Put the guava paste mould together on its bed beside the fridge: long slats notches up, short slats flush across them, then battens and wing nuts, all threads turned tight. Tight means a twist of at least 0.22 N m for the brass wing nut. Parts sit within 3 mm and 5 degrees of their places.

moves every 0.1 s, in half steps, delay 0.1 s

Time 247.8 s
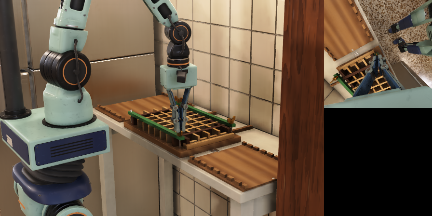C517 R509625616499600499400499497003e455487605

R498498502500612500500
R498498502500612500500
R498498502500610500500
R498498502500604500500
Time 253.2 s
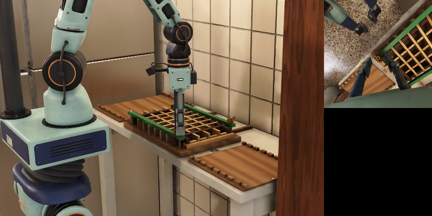C517 R509626616499600500495500600047e459487593

R500500500500500500460
R500500500500500500460
R500500500500500500464
hold
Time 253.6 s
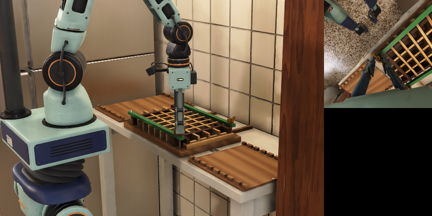C517 R509626616499600500495500600010e459487593

hold
R500500500
hold
R500500500500506500500
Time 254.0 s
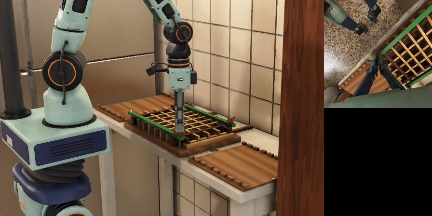C517 R509626616499600500495500600003e459487593

R500500500500544500500
R500500500500584500500
R500500500500602500500
R500500500500604500500
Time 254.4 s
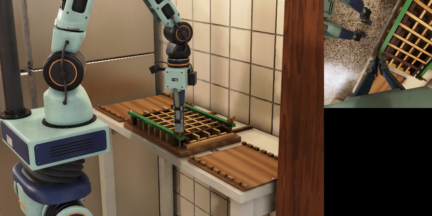C517 R509626616499600500545500589003e459487595

R500500500502604500500
R500500500502606500500
R500500500500606500500
R500500500502606500500
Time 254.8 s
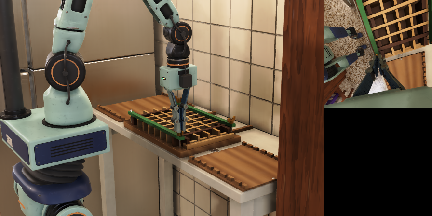C517 R509626616500600500598500522003e458487596

R500500500502606500500
R500500502502606500500
R500500502502606500500
R500500500502606500500
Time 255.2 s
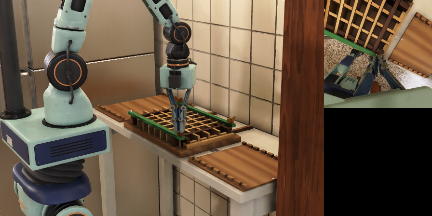C517 R509626616500600500589500454003e457487598

R502500500502606500500
R502500500502606500500
R500500500500606500500
R500500500500606500500
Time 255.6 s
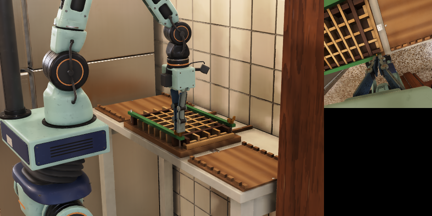C517 R509626616500600500520500402003e456487600

R500500500500606500500
R500500500500606500500
R500500500500606500500
R500500500500604500500
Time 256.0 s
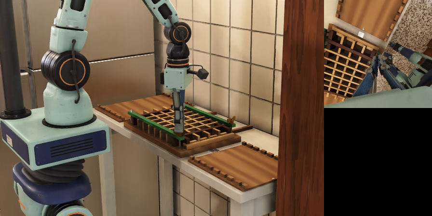C517 R509626616500600499444499417003e456487602

R500500500500604500500
R500500500500606500500
R500500500500606500500
R500500500500606500500
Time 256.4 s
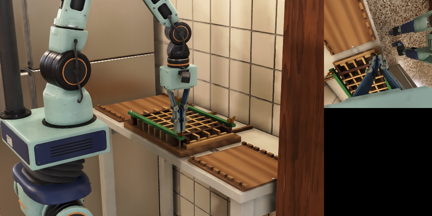C517 R509626616499600499404499472003e455487605

R500500500500606500500
R500500500500606500500
R500500500500606500500
R498500500500606500500
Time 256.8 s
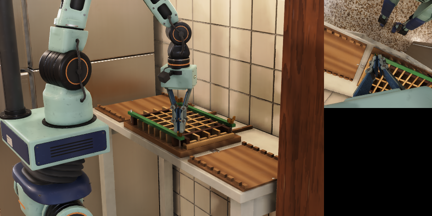C517 R509626616499600499412499548003e455488607

R498500502500606500500
R498500502500598500500
R498500502500562500500
R498500502500522500500
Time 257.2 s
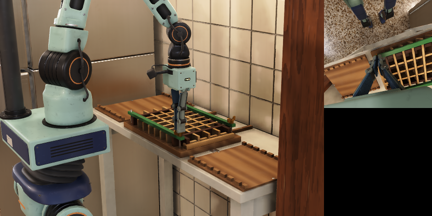C517 R509626616499600499460500592003e454488610

hold
hold
R498500502500498500519
hold
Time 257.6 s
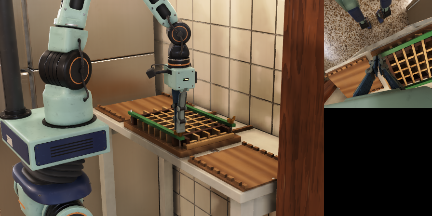C517 R509626616499600499462500593004e454488610

hold
hold
hold
hold
R500496500
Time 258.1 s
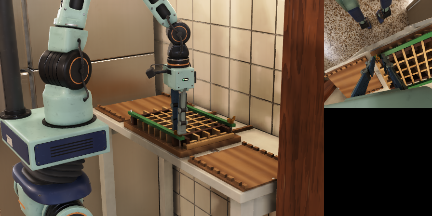C517 R509626616499600499462500592025e454488610

R500480498
R500466498500494500500
R500474500500458500500
R502490502500418500500
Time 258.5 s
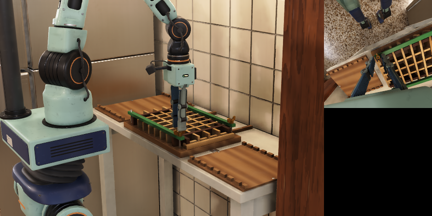C517 R509621616499600500457500590025e450486606

R502500500500400500500
R500500498500398500500
R498500500500396500500
R500500500500396500500
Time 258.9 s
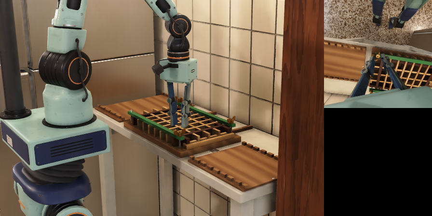C517 R509621616499600499407500537025e451486603

R502500500500398500500
R500500500500398500500
R500500500500398500500
R501500504500400500500
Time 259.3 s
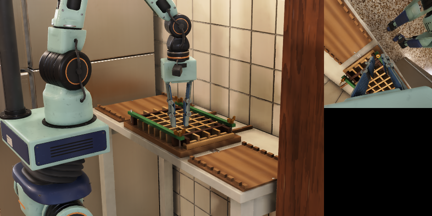C517 R509621616500600499407499462025e451486602

R504498528500428500500
R505496552500456500500
R506496573500466500500
R508498584500466500500
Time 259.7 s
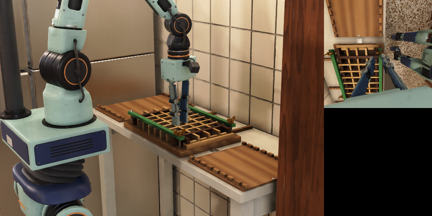C517 R510620626500600499439499421025e453487605

R509500588500464500500
R509500588502464500500
R510500591502464500500
R510500591502462500500
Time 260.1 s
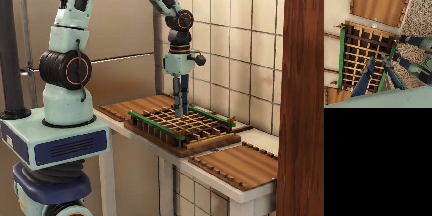C517 R512620645500600499462499408025e457490613

R509500588502462500500
R509500586502464500500
R509500588502464498500e515522544
R509500588502462498500
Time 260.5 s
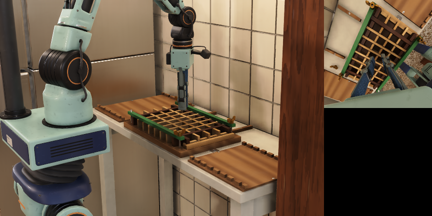C517 R514620662499600499486499401025e461494622

R509500588502462500500
R511500587502464500500
R511500589502464500500
R509500588500464498500
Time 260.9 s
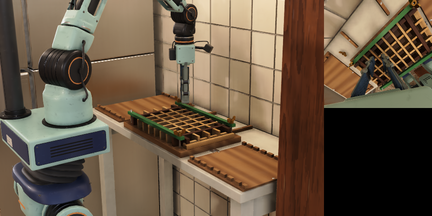C517 R517620681499600500514500401025e466501632

R509500588500462498500
R509500588502462500500
R511500587502464500500
R510506584502466498500
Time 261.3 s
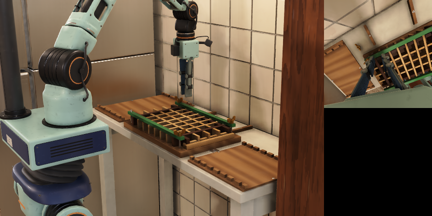C517 R519620700499600499541500409025e471510641

R509528580502466498500
R509550570502470500500
R506560553502478500500
R504554536502486498500
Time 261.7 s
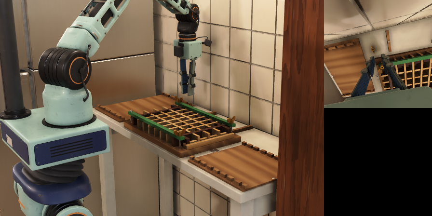C517 R521627717499600499562500421025e476523651

R502532519502492498500
hold
hold
hold
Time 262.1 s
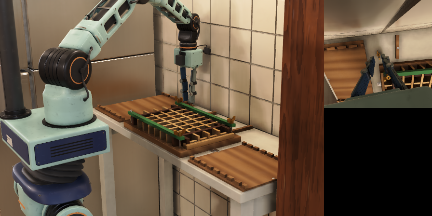C517 R521633720499600500566500425025e477527653

R502512500500502500485
R504526501500504500500
R502534500500504498500
R502532500500504498500
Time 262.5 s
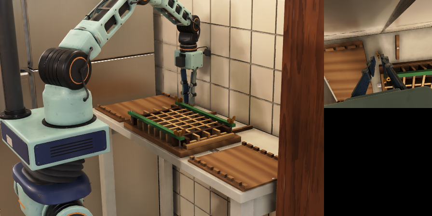C517 R521637720499600500565500424011e478528654

R500528498
R500522498
R500510500
hold
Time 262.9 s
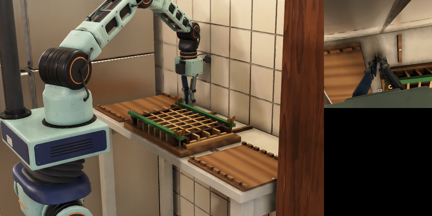C517 R521641720500600500564500423010e478530655

hold
R500506500498500500495
R500506500498500500495
R500504500500500500493
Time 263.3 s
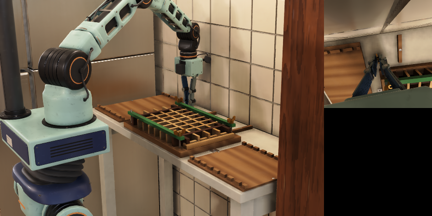C517 R522642720500600499564499423004e478531655

R500504500
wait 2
R500502500
R500498500
R500490500
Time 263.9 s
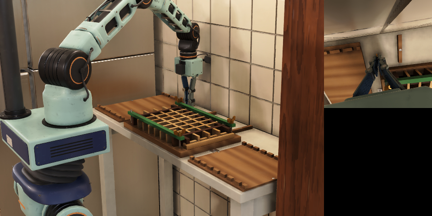C517 R522642720500600500564499423003e478530655

R500478500
R495458495500496500500
R486436489500492500500
R476420480500486500500
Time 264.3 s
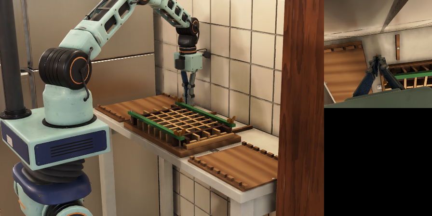C517 R520633719501600500566500425003e476525652

R465414472498482502500
R455430465498476502500
R446460459498468502500
R443486454498464500500
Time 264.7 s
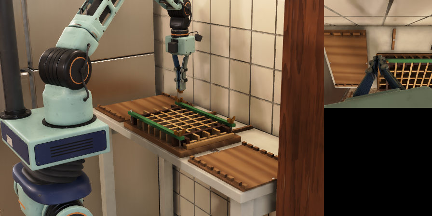C517 R509619710500600500580500441003e470511643

R439498451500462500500
R438500449500462502500
R436500449498462502500
R435500450498462502500
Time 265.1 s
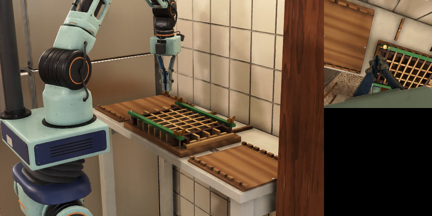C517 R496619700500600500594500466003e464501634

R435500450498464502500
R436500449500464502500
R438500449500462500500
R438502449498462500500
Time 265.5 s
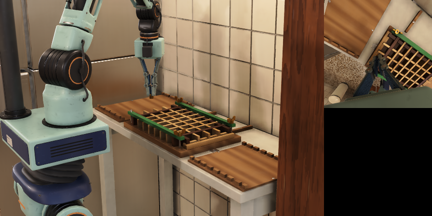C517 R484619690500600501599500490003e458494625

R437508451498464502500
R442514456500468502500
R453518463500472502500
R469516474498462502500
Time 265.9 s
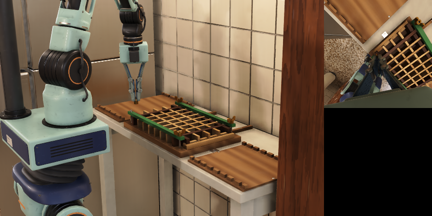C517 R470622679500600500598500518003e453490619

R486508491498438500500
R498504500500422500500
R502500500500418500500
R502500500500416500500
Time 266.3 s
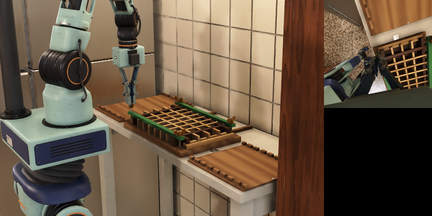C517 R469622679500600500578500563003e455490618

R500500500500414500500
R500500500500414500500
R500500500500416500500
R500500500500434500500
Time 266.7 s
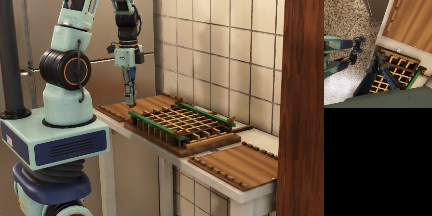C517 R469622679499600500518501598003e458491617

R500500500500468500500
hold
hold
R500502498
R498506498
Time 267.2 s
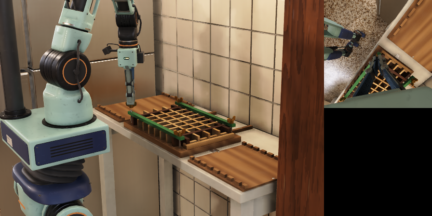C517 R469622679499600500511500599003e459491617

R498508500
R500508502
R500508500
R500508500
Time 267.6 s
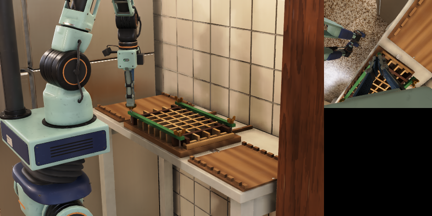C517 R469624679499600499511501599003e460492618

R500508500
R500506500
hold
hold
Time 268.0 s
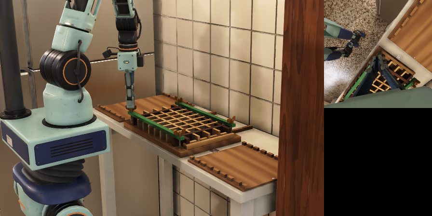C517 R469625679499600500511500599003e460492618

R500502500500546500500
R500502500500592500500
R500502500500608500500
R500502500500608500500
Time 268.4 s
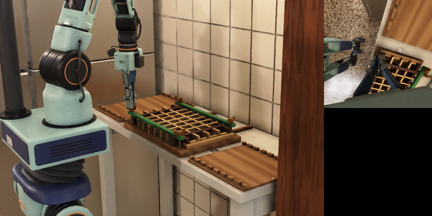C517 R469625679500600500560500580003e457492619

R500502500500608500500
R498502500500608500500
R498502498500608500500
R498502498500610502500
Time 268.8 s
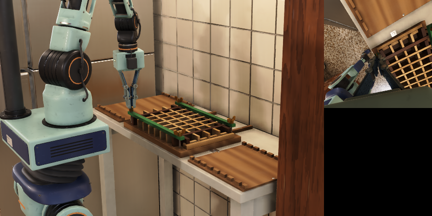C517 R469625679500600500600500501003e452491621

R498502498500610502500
R498502498500608500500
R498502500500606500500
R496502499500608500500
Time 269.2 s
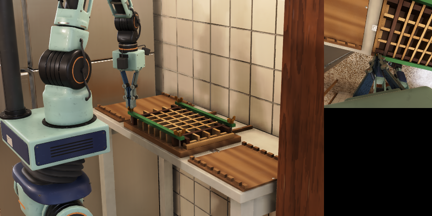C517 R470625679500600499577500436003e449491623

R496502499500608500500
R496502499500608500500
R496502499500608500500
R496502499500610500500
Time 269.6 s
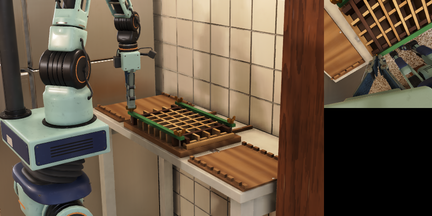C517 R470625679500600499496499400003e445491624

R496502499500610500500
R496502499500608500500
R496502499500608500500
R496502499498608500500
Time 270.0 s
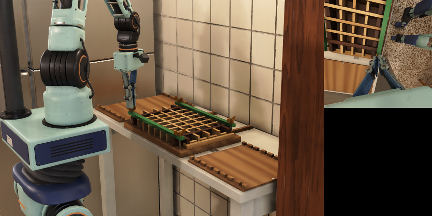C517 R470625679500600499431500428003e441491626

R496502499498608500500
R496502499500608500500
R496502499500608500500
R496502499498602500500
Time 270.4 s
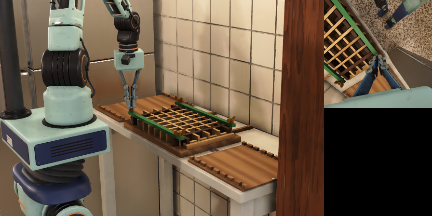C517 R470625679500600499400500499003e437492628

R496502499500564502500
R496502499500524502500
hold
hold
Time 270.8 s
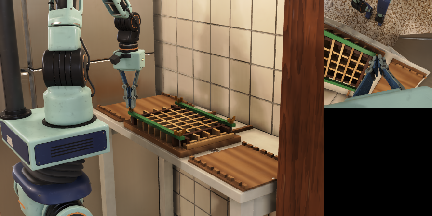C517 R470625679500600499404500529003e436492628

R496502499500452500540
R496502499500404500540
R496502499500386502540
R496502499500386502540
